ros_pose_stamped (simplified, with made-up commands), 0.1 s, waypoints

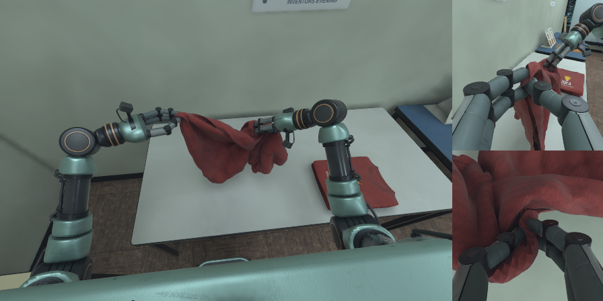R 549 -171 395, 42 59 -68, -14 79 60, 2, tips 0 -10 146, 12 7 147, -12 11 148. L 521 102 504, 40 -90 -14, -91 -41 -1, 0, tips 0 3 146, 12 -7 147, -12 -5 147. Base. Head -6 54. Camera 126 -7 879, 58 -6 -81, -10 -100 0
right_pose: {position: {x: 0.5492, y: -0.1708, z: 0.3946}, orientation: {x: 0.005, y: 0.918, z: 0.325, w: 0.228}}
right_gripper: {position: 0.0017}
right_thumb: {thumb_x: 0.0000, thumb_y: -0.0098, thumb_z: 0.1456}
right_index: {index_x: 0.0115, index_y: 0.0067, index_z: 0.1472}
right_middle: {middle_x: -0.0115, middle_y: 0.0113, middle_z: 0.1479}
left_pose: {position: {x: 0.5212, y: 0.1021, z: 0.5035}, orientation: {x: 0.633, y: -0.414, z: 0.549, w: 0.355}}
left_gripper: {position: 0.0000}
left_thumb: {thumb_x: 0.0000, thumb_y: 0.0034, thumb_z: 0.1457}
left_index: {index_x: 0.0115, index_y: -0.0066, index_z: 0.1470}
left_middle: {middle_x: -0.0115, middle_y: -0.0050, middle_z: 0.1468}
base: {forward: 0.0000, left: 0.0000, turn_left: 0.000}
head: {pan: -0.099, tilt: 0.950}

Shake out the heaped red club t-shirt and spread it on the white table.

right_pose: {position: {x: 0.5462, y: -0.1687, z: 0.3827}, orientation: {x: 0.005, y: 0.923, z: 0.315, w: 0.221}}
right_gripper: {position: 0.0000}
right_thumb: {thumb_x: 0.0000, thumb_y: 0.0224, thumb_z: 0.1252}
right_index: {index_x: 0.0115, index_y: -0.0194, index_z: 0.1325}
right_middle: {middle_x: -0.0115, middle_y: -0.0166, middle_z: 0.1330}
left_pose: {position: {x: 0.5280, y: 0.1023, z: 0.5392}, orientation: {x: 0.632, y: -0.414, z: 0.551, w: 0.355}}
left_thumb: {thumb_x: 0.0000, thumb_y: -0.0278, thumb_z: 0.1238}
left_index: {index_x: 0.0115, index_y: 0.0191, index_z: 0.1323}
left_middle: {middle_x: -0.0115, middle_y: 0.0191, middle_z: 0.1324}
base: {forward: 0.0000, left: -0.0001, turn_left: 0.000}
head: {pan: -0.113, tilt: 0.952}
